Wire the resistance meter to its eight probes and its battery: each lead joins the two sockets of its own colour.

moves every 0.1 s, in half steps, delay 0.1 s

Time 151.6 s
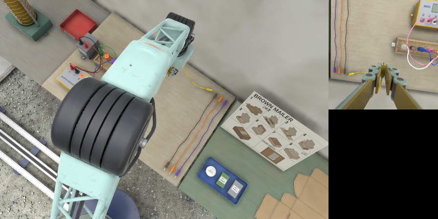C573 R530744367507600508418501558010e489593271

R423496595534500480500
R407498580532498481500
R397502564528498482500
R399508547522500485500
R407510533520500488500
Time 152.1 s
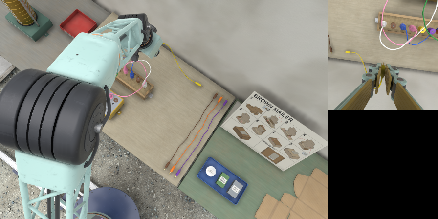C573 R509743388523592531419501558010e471590273

R416514524517498491500
R418516516514498494500
R421520507511498494500
R428524497510500496500
R433526489510500496500
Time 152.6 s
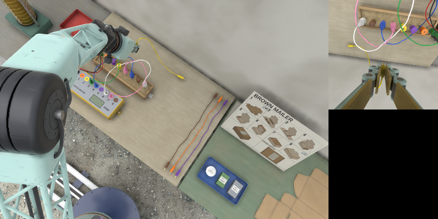C573 R488747393531585543418500558010e457590275

R435532482507498496500
R432552476506498497500
R432574473
R443590479
R462592485500500500500
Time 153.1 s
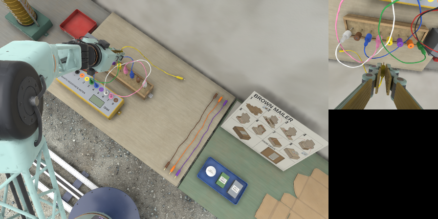C573 R470760388533582548418500557010e445593279

R481586490
R491572497
R497540497
R499516499
R500500497
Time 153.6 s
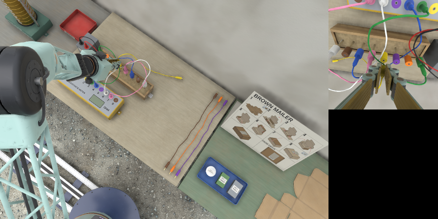C573 R466777386533581548418500557010e441604291

hold
hold
hold
hold
R474502489
R451510478
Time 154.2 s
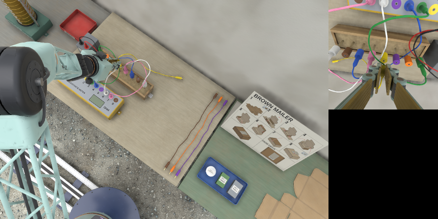C573 R466777386533582547418500557010e441604291

R440528467
R446552464
R464574471
R481572482
R506526500499500501500
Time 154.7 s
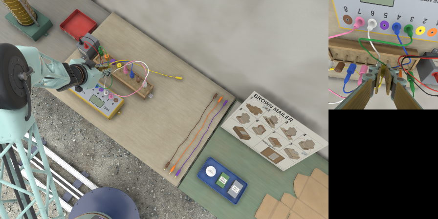C573 R454786379534581548418500558010e431609294

R521464512
R530428518
R534432525
R546452530
R556472531
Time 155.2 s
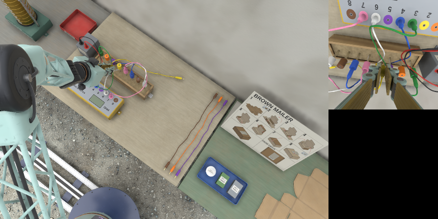C573 R459781382533582547418500557010e436605291

R541490523
hold
hold
hold
hold
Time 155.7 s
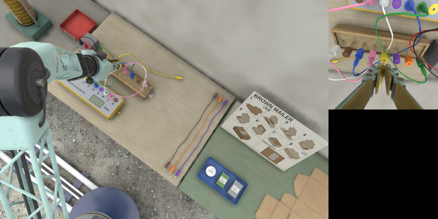C573 R467777386533582547418500557010e442604290

hold
hold
R500506500
R500514500
R500520500
R500522500
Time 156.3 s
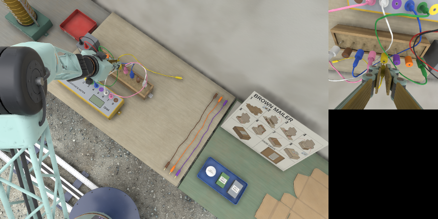C573 R466778386533582547418500557010e441605291

R499522499
R500524500
R500526500
R500528500
R500528500
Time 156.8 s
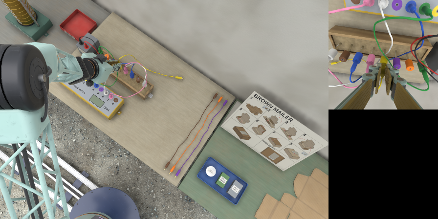C573 R466782386534581548418500558010e441608294

R500518500
R500508500
R500498500
R500496500
hold
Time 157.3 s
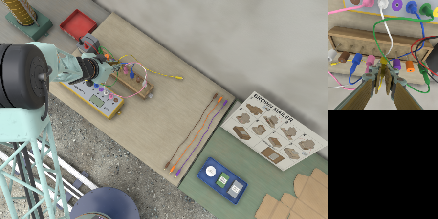C573 R466783386534581547418500558010e441608295

hold
R500498500500500500510
R500500500500500500507
hold
R499498499
